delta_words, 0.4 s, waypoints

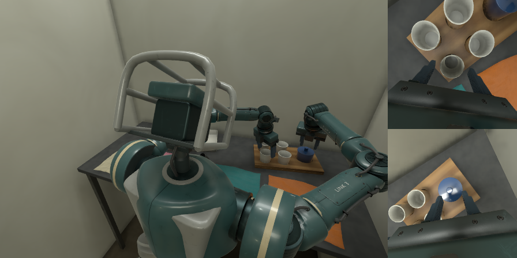R 505 518 718, 23 94 27, 78 -1 -63, 46. L 320 554 737, 19 98 9, 41 0 -91, 78. Base. Camera 635, -3 49 87, 100 6 0

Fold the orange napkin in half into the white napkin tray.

R left 9 up 3 near 42 tipnear 3 cw 17 tipleft 4 open 4 L left 13 up 28 near 24 cw 7 tipleft 2 close 6 B500500500
